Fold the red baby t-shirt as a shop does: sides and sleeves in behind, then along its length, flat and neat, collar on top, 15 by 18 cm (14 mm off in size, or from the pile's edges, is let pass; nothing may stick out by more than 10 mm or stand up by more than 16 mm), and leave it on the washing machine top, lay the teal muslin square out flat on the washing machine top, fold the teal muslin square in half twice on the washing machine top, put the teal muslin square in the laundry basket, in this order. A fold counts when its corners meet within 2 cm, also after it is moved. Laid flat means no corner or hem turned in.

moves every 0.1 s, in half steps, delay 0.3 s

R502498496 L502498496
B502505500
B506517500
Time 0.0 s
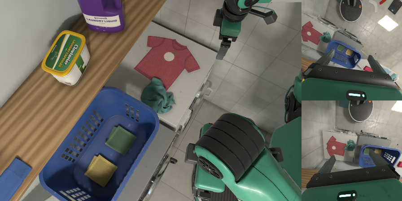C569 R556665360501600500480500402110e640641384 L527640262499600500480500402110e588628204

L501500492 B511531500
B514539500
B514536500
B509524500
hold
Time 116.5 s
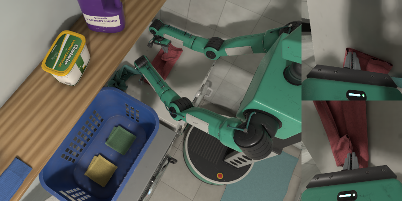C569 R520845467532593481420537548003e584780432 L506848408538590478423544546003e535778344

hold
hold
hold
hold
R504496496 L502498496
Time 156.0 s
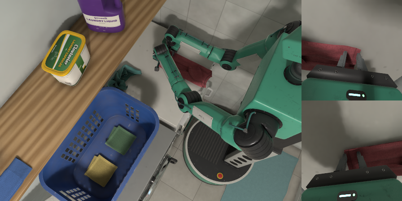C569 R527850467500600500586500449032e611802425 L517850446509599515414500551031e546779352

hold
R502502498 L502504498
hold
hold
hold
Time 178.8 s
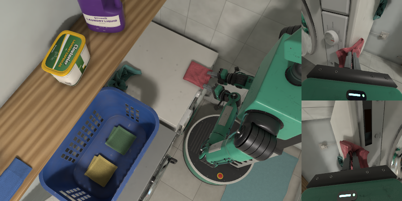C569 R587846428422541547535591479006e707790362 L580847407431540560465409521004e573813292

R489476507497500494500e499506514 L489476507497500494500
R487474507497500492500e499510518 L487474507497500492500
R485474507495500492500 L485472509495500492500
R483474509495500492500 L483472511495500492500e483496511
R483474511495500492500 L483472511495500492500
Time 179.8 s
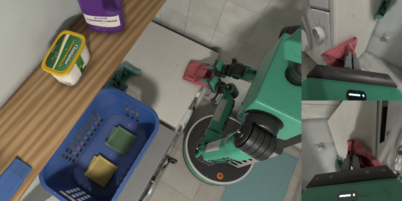C569 R580833433429556542548583472006e704797374 L573834411439555557452417529004e567812296

R479472512493500489500 L479470512493500489500
R479472512493500487500e452530522 L479470512493500489500
R479472510493500487500e448528520 L479470510493500487500
R479472510493502487500 L479472510493500487500
R479472512493502489500 L479472510493500489500
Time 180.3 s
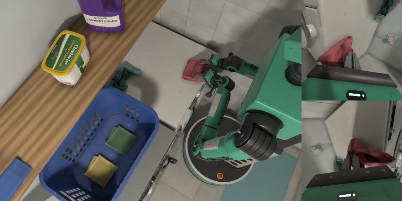C569 R574826436434565539556576467006e694804381 L567827415445564553444424534004e564811301

R479474512493500489500 L479474512493500489500
R479476512493500487500 L479474512495500488500
R481480512493500487500 L479478512493498487500
R479480510493500487500 L479480510493498487500
R481482510493500487500 L481482510493500487500
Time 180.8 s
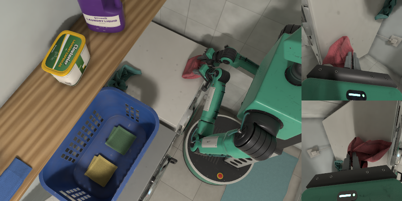C569 R568820440442574534564567462006e680810389 L561820418452573549437433539004e561809307

R481482508493500487500 L481482510493500487500
R483486509493500487500 L481484510493500489500
R483488509493500489500 L481486508493500489500
R485488509495502492500 L485490507495500490500
R489490507497502492500e457504512 L488490505495500492500
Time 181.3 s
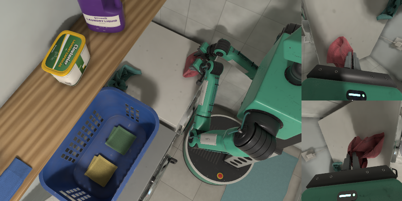C569 R563815443451582529571557458006e664814397 L556815422461581544429443542004e559806314

R494492501 L494492501
R498496498498500498500
hold
hold
L502498498500500498500
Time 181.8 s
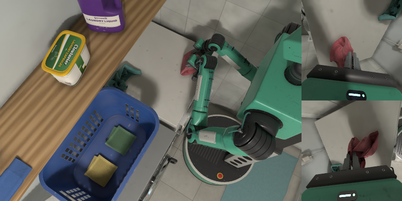C569 R559813445457586526574550456006e656815399 L552813424466585540426450545004e558805318

hold
hold
R502496496
hold
hold
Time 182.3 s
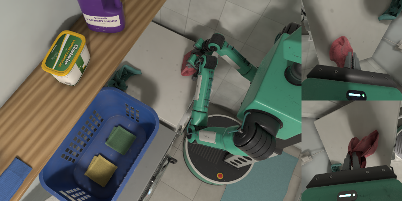C569 R559814445457587525574550455006e656815399 L552813424467585540426450545004e558805318

hold
hold
hold
hold
R504500496504500504500 L502502496504500504500
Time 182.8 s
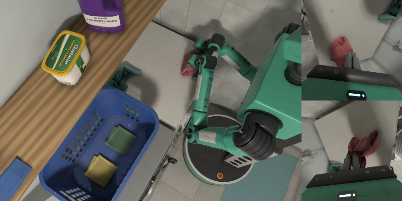C569 R560813445457587525574550455006e656815399 L552813424467585540426450545004e558805318

R506504497505500508500 L504504494505500508500
R508506495507500513500 L507506493507500513500
R509504493509498515500 L509504493509500513500
R509506491511498515500 L509506493509500515500
R509508493511500517500 L509508493509500517500
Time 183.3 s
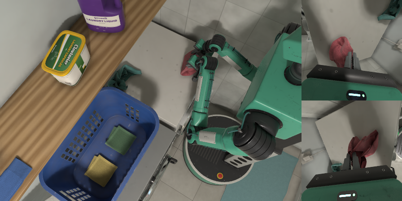C569 R560814444453583528571555457006e661814397 L553814423462582543429445543004e558806315

R509510493511500517500 L509510493511500517500
R511510493510500519500 L509510493513500517500
R511508491512500519500e555484468 L509510493512500519500
R511508491512500521500e551482466 L509510493512500521500
R509510493512498521500e549480470 L509510493512500521500
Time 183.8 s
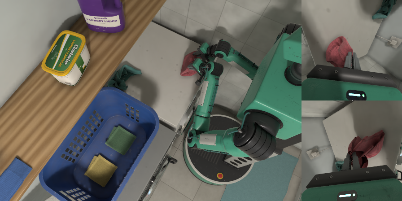C569 R563817443441572535562569463006e676812392 L555817422451571550438431537004e559808309

R508512495512498521500e546480474 L509510493512500521500
R508512495512500521500e540480473 L508510495512500521500
R509512493512500521500 L506512495512500519500
R507510493512500519500 L506512495510500519500e497500488
R507510493510500519500 L506512495510500519500e497500490
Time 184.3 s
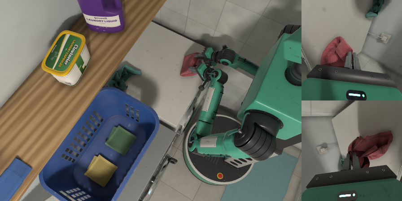C569 R564819442429558541550582471006e689807384 L557819421440557556451418529004e560809303

R506508495510500519500 L506508495510500519500e499500490
R506510495511500517500 L506510495511500517500
R506508495511500515500 L506508497511500515500
R504506496509500515500 L504508496509500515500
R504506496507500513500 L504506496507500513500
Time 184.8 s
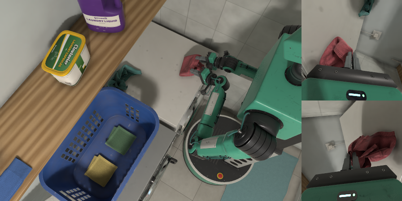C569 R566822441421540547534592480006e695802376 L558823420431540561466408521004e560809300

R502504496507500511500 L502506496505500510500
R502502498 L502504496503500506500
hold
R502498498500500502500
hold
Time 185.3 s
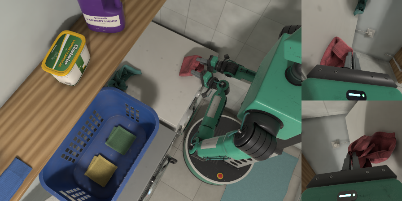C569 R567824440417528549524596486006e695801371 L559825419428528563476404515004e561810299

hold
hold
hold
R500498498500500500506
hold
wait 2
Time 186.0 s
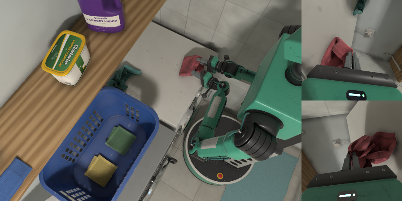C569 R567824440417527549523596486006e695801371 L559825419428527563476404514004e561810299

hold
hold
hold
hold
hold
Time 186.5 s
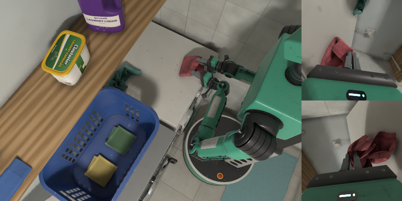C569 R567824440417527549523596486012e695801371 L559825419428527563476404514004e561810299

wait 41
R502498498500500500506
hold
hold
R500496500
hold
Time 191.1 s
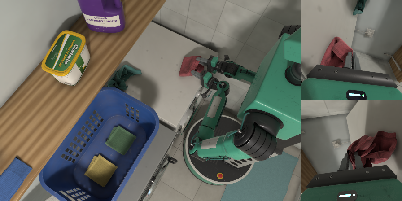C569 R567824440417527549523596486018e695801371 L559825419428527563476404514004e561810299

R500496498
R500496498
R500494498
hold
hold
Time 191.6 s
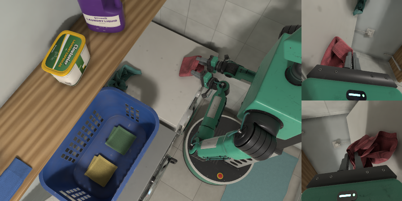C569 R567824440417527549523596486018e695801372 L559825419428527563476404514004e561810299

hold
R500494498 L500494498
R500490500 L498490500
R500488500 L498488500
R500488500 L498488500
R498488500 L500488500
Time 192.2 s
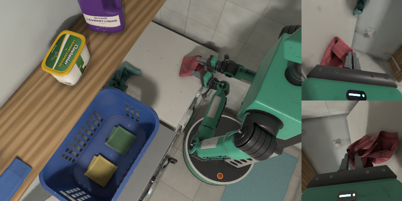C569 R566823441417527549523596486018e695801372 L559824419428527563476404514004e560810299

R498486500 L500488500
R498488498 L500488500
R500490498 L498490498
R500492498 L500494498
hold
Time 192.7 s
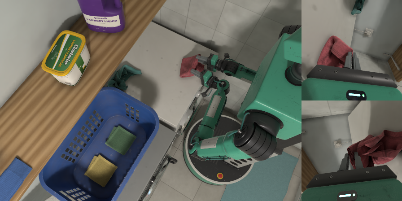C569 R566820441417527549523596486018e695801373 L558821420428527563476404514004e560809300

hold
hold
hold
hold
L502498496
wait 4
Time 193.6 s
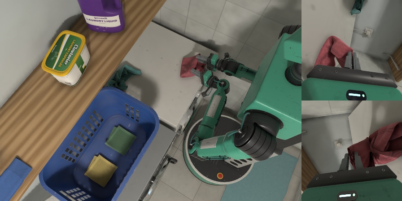C569 R566819441417527549523596486018e695801373 L558821419428527563476404514004e560809300

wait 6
R500500502
R498502504500500500503
R496502506
R494502505
R494500503500500500497
R496500504
hold
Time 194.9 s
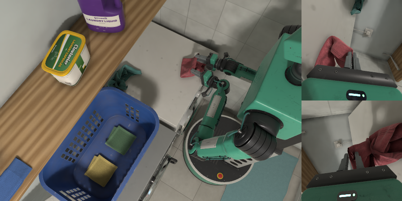C569 R565820442417527549523596486021e694802375 L558821420428527563476404514004e560809300

hold
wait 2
R500498498500500500503
hold
R502498498502500500497
hold
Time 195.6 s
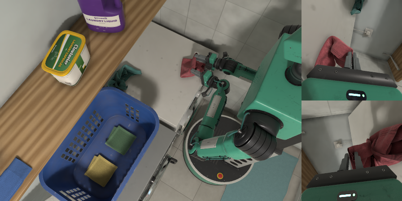C569 R564820443417527549523596486021e693803376 L558821419428527563476404514004e560809300

R502500498500500500500
hold
R500498498
hold
R500498498500500500503
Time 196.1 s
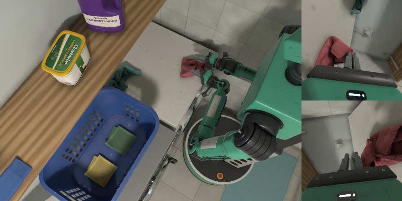C569 R564820443417527549523596486018e693803375 L558821419428527563476404514004e560809300

hold
hold
hold
hold
hold
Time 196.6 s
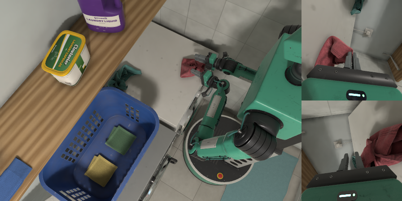C569 R564820443417527549523596486021e693803375 L558821419428527563476404514004e560809300

hold
hold
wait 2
R502492498498500496500 L500490500498500498500
R504484500495500492503 L498484500497500492500
R504478502493500487500 L496480500495500488500
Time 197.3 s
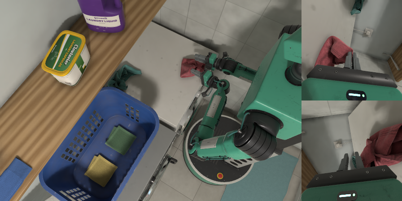C569 R564820443417527549523596486021e693803376 L558821419428527563476404514004e560809300

R506478502491500485500 L496478502493500487500
R506476502491500485500 L492476503491500485500
R506474502489500483505 L490476503489500483500
R504476502490500481500 L488478503489500483500
R502476504488500481500e471518530 L486480505490500481500e486494521
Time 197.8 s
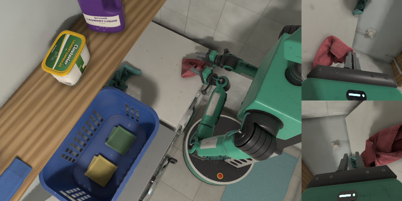C569 R565816444421540547534592480024e694804382 L557816420431539561466408520004e560809301

R500478506488500481500e461520529 L481484506490500481500
R500478506488502479500e455520536 L477486508488500479500
R495480510490502479500e446522542 L475488508488500479500
R491482513488500479500e438522545 L473486510488500481500
R485484515488500481500 L471490512490500481500
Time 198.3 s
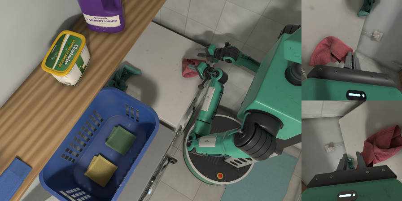C569 R565810446431560541551580469029e686808391 L552812423441558556449419530004e557807306

R483484515490500481500 L469490511490500481500
R483486515491500483500 L469494509489500483500
R483486515491500485500 L471494510491500485500
R483490513491500487500 L473494510493498487500
R485492511493500489500 L477496508493498489500
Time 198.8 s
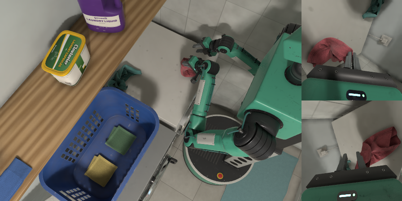C569 R561806450442574534563568462029e669813402 L543810426452572549437432538004e553804313

R494496505497500494500 L488498503497500494500
hold
R502496496 L502498496
hold
hold
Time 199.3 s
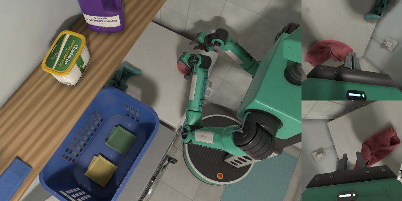C569 R558805452447579531568562460029e660814408 L540810428456577546433438540004e551803317

hold
hold
hold
R496498500498500498500 L494500501496500496500
R490498501499500494500 L486502505495500490500
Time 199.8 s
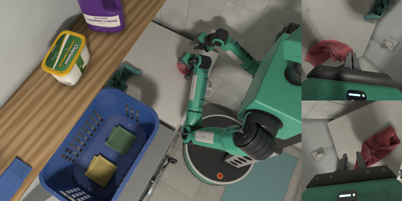C569 R558805452447579531568562460029e660814408 L540810428456577546433438540004e551803317

R484500505497502494500 L477504510493500487500
R482502504497502494500 L475506510493500487500
R481500506497500492500 L473508510493500485500
R483500507495500492500 L473510510491500485500
R483502507495500492500e459498511 L473512512489500483500
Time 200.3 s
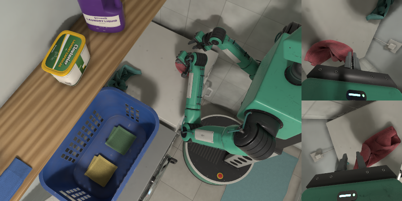C569 R555806453450582529570558458029e654814411 L535811430462582543428445543004e550801320

R481504506495500492500 L471512514489500483500
R481504506495500490500 L469516511490500481500
R481506506495500490500 L469518511490500481500
R481506506495500492500 L471520514491500483500
R484506505495500492500 L471522512491500485500
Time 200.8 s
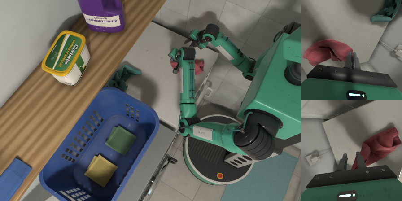C569 R550807455457587525575550455029e644813414 L528815434476591535421461547004e547796327

R486508505497500492500 L471524512493500485500
R486510505497500494500 L473528512493500487500
R486512505497500494500 L473532510493500489500
R488514505497500494500 L475534510493500489500
R488516503497500494500 L475534510495500490500
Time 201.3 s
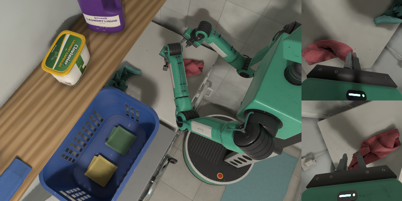C569 R545810458464591521578542454029e637812418 L520822438489596527417476550004e544791334

R488516503497502494500 L475536510495500490500
R488516503497502494500 L477534508495500490500
R488516503497500494500 L479532508495500490500
R490514503496500496500 L477530506497500494500
R490514503496500496500 L480530504496500496500
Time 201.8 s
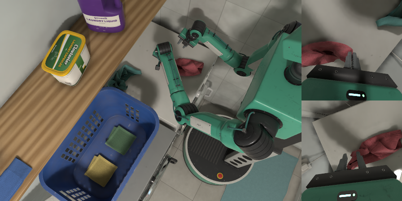C569 R541815459471594518580535452029e633811420 L512833441500598521415489551004e542786340

R490514503496500496500 L482528504496500496500
R490514503498500496500 L484528505498498496500
R490512503498500496500 L486526503498498496500
R492510503498500496500 L488522503498500496500
R494510501e484496499 L488518501
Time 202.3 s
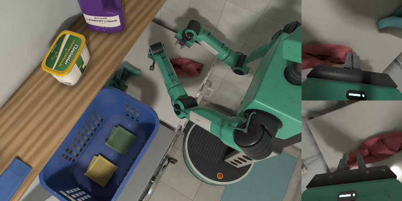C569 R538819461474595515582530451029e629809421 L507840443504598518414494551004e541780347

R494508500498500498500 L490516501498500498500
R496504498 L496510498
hold
hold
hold
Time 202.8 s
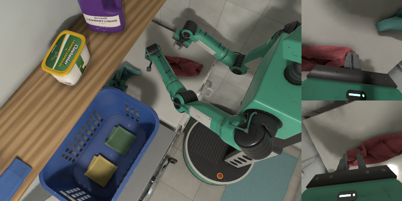C569 R536821462477596514583527450029e627809421 L504846445506598516414497551004e541775352

hold
hold
L500496496
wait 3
R506498495500506500500
R511498491498512502503
R515498485496516502500
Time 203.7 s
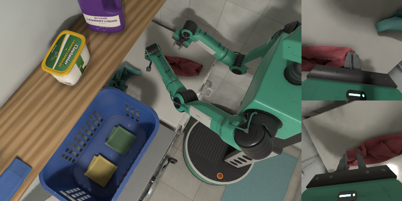C569 R536821462477596514583527450029e627809421 L504846444506598516414497551004e540775352

R515498483496518502504
R515498483496520504500
R517498483496522504500
R519498484496522502500
R520498482496524504504 L502496496
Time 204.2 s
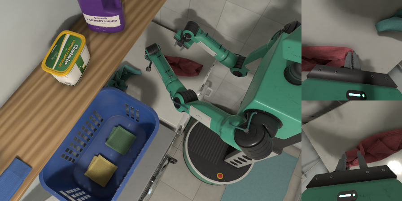C569 R539822459477596514575526440034e628810416 L504846444506598516414497551004e540775352

R522500480494526503500
R522500480494526503500
R522500480494528503500
R524500480494528503504e499502458
R524500480494528503500e498502456
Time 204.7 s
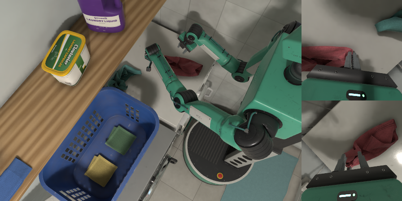C569 R544822455477596514559525423038e630812408 L504846444506598516414497551004e540775352

R524500478494530503503
R524500478494530503500
R524500478494530501500
R524502480494532501500
R524502480492532501500e506498474
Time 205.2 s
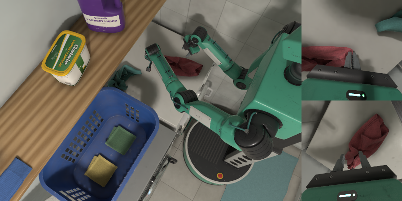C569 R550822451477596514536521409045e632813396 L504846444506598516414497551004e540775352

R522504478492530501500e515502493
R522504480492530499503e518504500
R522504482494530500500e511502491
R520504482494530500500e511500489
R520506480492530501500e516502495
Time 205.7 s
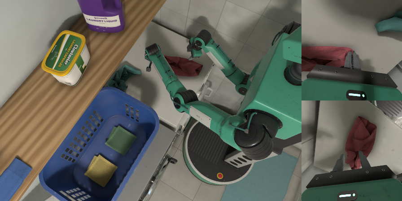C569 R556823446480597513509515401048e635813390 L504846444506598517414497551004e540775352

R522508482492530501500e520502500
R522508482494528500500e515500489
R520510482494526500503e515500489
R520510480494526501500e520502498
R522510482494526501500e526504502
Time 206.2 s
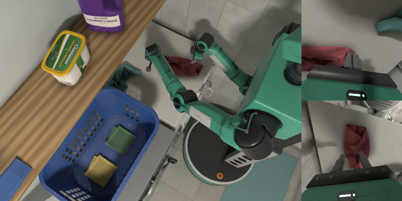C569 R562825442483598511481508402048e640813387 L504846444506598516414497551004e540775352

R521512484494522500500e519500492
R521514484494520498500e510498479
R520522482494518498500e510498477
R522528482496514496500e521500492
R521530486496512496500e529502508
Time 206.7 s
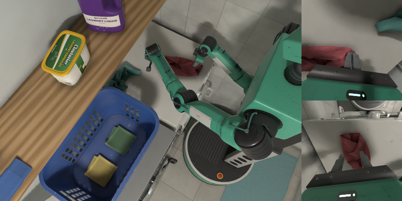C569 R567829437486599509458502409051e645813384 L504846444506598516414497551004e540775352

R519528488496510496500e524502506
R511516491
R504504494500502500500
hold
hold
